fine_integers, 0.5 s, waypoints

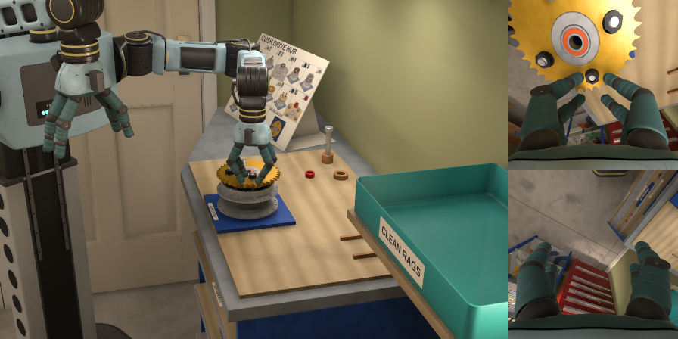R 561 -192 372, 0 0 -100, 0 100 0, 112, tips 19 -66 131, 19 66 131, -19 66 131, -19 -66 131. L 495 248 138, 4 -5 -100, 83 55 0, 25, tips 18 21 131, 19 -21 131, -19 -20 131, -19 20 131. Base. Camera 1507 -717 785, -66 63 -41, 69 72 0
56050,-19165,37185,0,-31396,19,11170,1858,-6586,13115,1857,6571,13121,-1857,6571,13121,-1857,-6571,13121,49524,24819,13819,14572,27152,-438,2521,1807,2088,13098,1857,-2053,13084,-1857,-1996,13102,-1857,1979,13064,0,0,0

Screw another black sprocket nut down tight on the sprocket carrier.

56059,-19170,37180,1,-31395,14,11170,1858,-6583,13116,1857,6567,13122,-1857,6567,13122,-1857,-6567,13122,50338,26734,13770,-3588,30581,146,2477,1805,2138,13098,1857,-2019,13076,-1857,-2005,13096,-1857,1931,13078,-3,15,3
